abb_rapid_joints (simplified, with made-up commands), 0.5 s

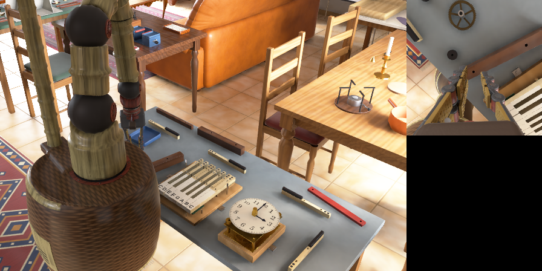R joints -44 13 48 111 -6 9 -11, 299 256 124, 1 -1 -100, 88 -47 1, 25. Torso joints 342. Base. Camera -385 -969 1095, 54 64 -54, 77 -64 2
MoveAbsJ [-44.2,12.8,47.6,111.0,-6.2,8.7,-11.4], v10, fine, tool0;
g_MoveTo 24.7;
Set_torso [342.1];
Set_base [0.0,0.0,0.0];

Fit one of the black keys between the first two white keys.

MoveAbsJ [-60.9,19.3,44.6,102.8,-0.2,13.0,-24.8], v300, fine, tool0;
Set_base [0.1,0.0,0.0];
